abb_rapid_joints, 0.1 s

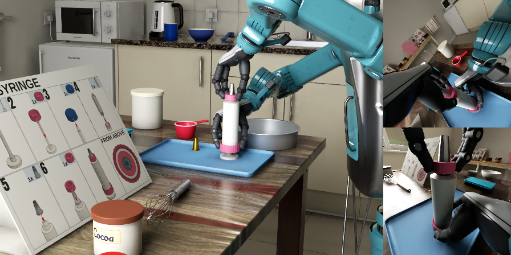R joints 68 33 -76 123 29 -59 93, 469 37 39, -10 60 -79, 99 17 1, 30, tips 16 15 125, 17 75 125, 6 45 63. L joints 136 33 -108 128 75 -56 67, 464 43 173, 1 2 -100, -81 58 0, 26, tips 15 -27 124, 21 -69 125, 4 -68 125. Torso joints 168. Base. Camera 332 1497 429, 16 -96 -23, -99 -16 1
T_ROB_R: MoveAbsJ [68.0,32.9,-75.5,123.5,28.5,-59.5,93.1], vmax, fine, tool0;
T_ROB_R: g_MoveTo 29.6;
T_ROB_R: Set_thumb [16.4,15.3,124.5];
T_ROB_R: Set_index [16.7,74.8,125.1];
T_ROB_R: Set_middle [6.1,44.9,63.1];
T_ROB_L: MoveAbsJ [135.9,33.1,-108.2,127.8,74.7,-56.3,67.3], vmax, fine, tool0;
T_ROB_L: g_MoveTo 26.4;
T_ROB_L: Set_thumb [15.4,-27.0,123.7];
T_ROB_L: Set_index [20.6,-68.9,125.1];
T_ROB_L: Set_middle [4.0,-67.9,124.5];
Set_torso [167.8];
Set_base [0.0,0.0,0.0];

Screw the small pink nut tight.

T_ROB_R: MoveAbsJ [68.0,32.8,-75.6,123.4,28.6,-59.6,93.0], vmax, fine, tool0;
T_ROB_R: g_MoveTo 14.2;
T_ROB_R: Set_thumb [17.0,43.4,118.5];
T_ROB_R: Set_index [18.8,48.8,118.0];
T_ROB_L: MoveAbsJ [133.0,38.0,-107.9,122.6,89.6,-45.3,31.1], vmax, fine, tool0;
T_ROB_L: g_MoveTo 11.3;
T_ROB_L: Set_thumb [15.6,-40.8,119.9];
T_ROB_L: Set_index [20.3,-57.8,122.3];
T_ROB_L: Set_middle [4.2,-64.0,123.5];
